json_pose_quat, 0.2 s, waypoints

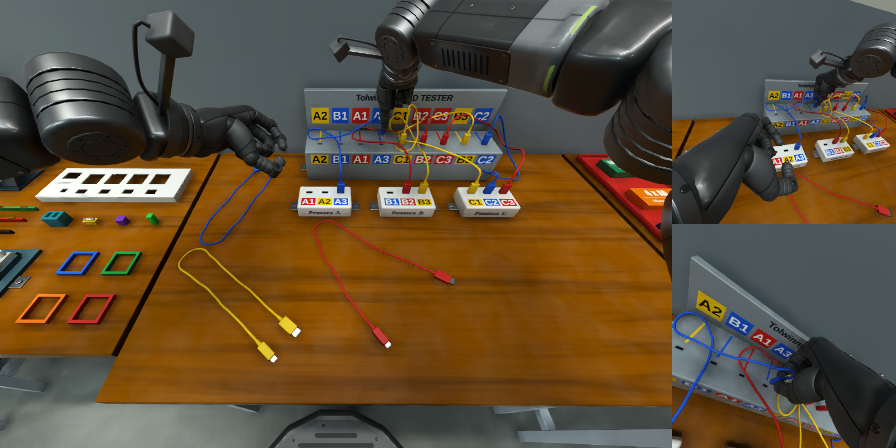R 742 -111 141, 2 -5 -100, 99 -13 3, 0, tips 14 38 125, 17 56 127, 6 45 63, -10 42 56, -22 42 51. L 533 78 190, 4 -71 -71, -100 -5 0, 15, tips 17 -25 106, 17 -68 107, 7 -43 74, -10 -40 66, -21 -39 60. Base. Head 0 36. Camera 201 1 423, 64 0 -76, 0 -100 0
{"right": {"position": [0.742, -0.111, 0.141], "rotation": [0.028, 0.753, 0.657, -0.008], "gripper": 0.000, "thumb": [0.014, 0.038, 0.125], "index": [0.017, 0.056, 0.127], "middle": [0.006, 0.045, 0.063], "ring": [-0.010, 0.042, 0.056], "little": [-0.022, 0.042, 0.051]}, "left": {"position": [0.533, 0.078, 0.190], "rotation": [0.262, 0.669, -0.637, 0.278], "gripper": 0.015, "thumb": [0.017, -0.025, 0.106], "index": [0.017, -0.068, 0.107], "middle": [0.007, -0.043, 0.074], "ring": [-0.010, -0.040, 0.066], "little": [-0.021, -0.039, 0.060]}, "base": [0.000, 0.000, 0.000], "head": [0.000, 0.627]}

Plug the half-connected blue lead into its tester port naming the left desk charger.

{"right": {"position": [0.741, -0.110, 0.134], "rotation": [0.016, 0.759, 0.651, -0.007], "thumb": [0.017, 0.053, 0.120], "index": [0.019, 0.041, 0.121], "middle": [0.006, 0.045, 0.062], "ring": [-0.010, 0.042, 0.057], "little": [-0.021, 0.041, 0.051]}, "left": {"position": [0.533, 0.079, 0.190], "gripper": 0.016, "middle": [0.007, -0.043, 0.075]}, "head": [-0.003, 0.627]}
